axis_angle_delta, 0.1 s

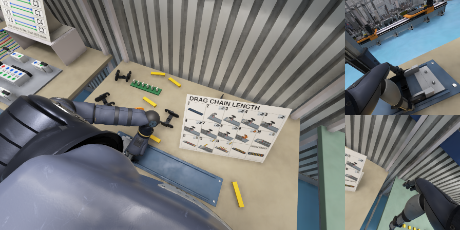R 441 -441 422, 0 0 -100, 100 0 0, 96, tips 15 -12 123, 21 106 124, 4 106 125, -13 107 122, -28 104 102. L 193 325 37, -7 27 -96, 99 17 -2, 87, tips 15 5 125, 24 -99 126, 6 -96 125, -10 -42 56, -22 -42 51. Base. Camera 107 36 760, 43 28 -86, 55 -84 0

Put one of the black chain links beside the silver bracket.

right position: 0.0 0.1 0.0
left position: 0.0 0.0 0.0; rotation: -0.20 -0.98 0.08 0.3; gripper: 7.3; thumb: 0.0 -1.3 0.2; index: 0.0 0.5 0.1; middle: 0.0 0.8 0.0; ring: 0.0 0.0 0.1; little: 0.1 0.0 0.1
